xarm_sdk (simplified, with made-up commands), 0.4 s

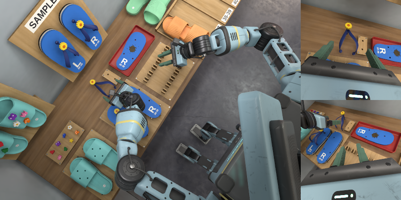R 556 -135 193, 57 54 -62, 69 -73 0, 34. L 677 117 101, 77 5 -64, 7 -100 0, 98. Base. Camera 391 165 1101, 10 -13 -99, -79 -61 0
right.set_servo_cartesian([555.6, -135.1, 193.0, 179.8, -51.5, 43.7])
right.set_gripper_position(262)
left.set_servo_cartesian([676.7, 117.2, 100.8, 179.9, -50.5, 3.8])
left.set_gripper_position(757)
base.move(0.0, 0.0, 0.0)

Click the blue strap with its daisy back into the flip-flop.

right.set_servo_cartesian([555.4, -134.9, 193.0, 179.8, -51.6, 43.7])
left.set_servo_cartesian([686.1, 119.5, 100.2, 179.9, -50.6, 3.8])
